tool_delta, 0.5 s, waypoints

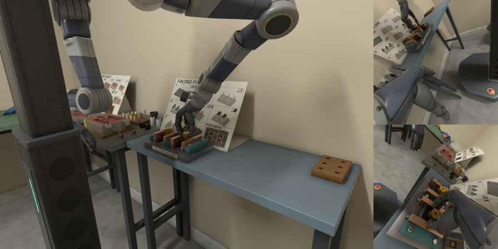R -15 301 855, 0 100 0, -72 0 70, 31, tips 15 24 124, 23 70 125, 7 70 125, -10 40 66, -21 39 60. L -479 366 886, 0 100 0, -100 0 -1, 96, tips 15 12 123, 21 -106 124, 4 -106 125, -13 -107 122, -28 -104 102. Base. Camera 1203, -1 30 96, 100 4 0

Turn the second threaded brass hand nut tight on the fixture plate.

R500499501500500430500t500500500i501499501m500501500r500500500l500500499 L499500500500500500500
